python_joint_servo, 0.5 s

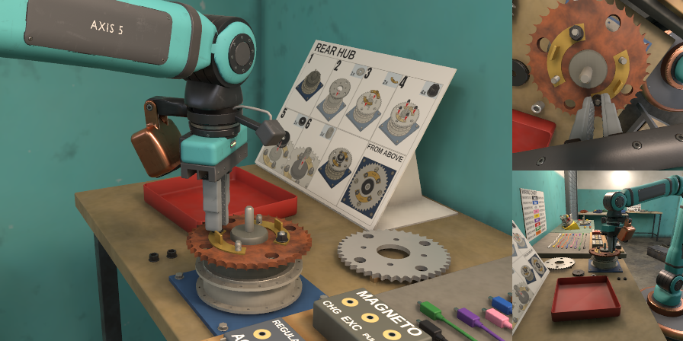R joints -25 -11 114 0 76 -107, 499 203 106, 0 0 -100, -74 -67 -1, 12. Base. Camera 180 -513 438, 44 84 -32, 89 -46 0
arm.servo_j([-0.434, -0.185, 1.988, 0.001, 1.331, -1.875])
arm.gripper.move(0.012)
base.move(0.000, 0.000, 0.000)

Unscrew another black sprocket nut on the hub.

arm.servo_j([-0.433, -0.183, 1.986, 0.002, 1.337, -2.953])
arm.gripper.move(0.000)
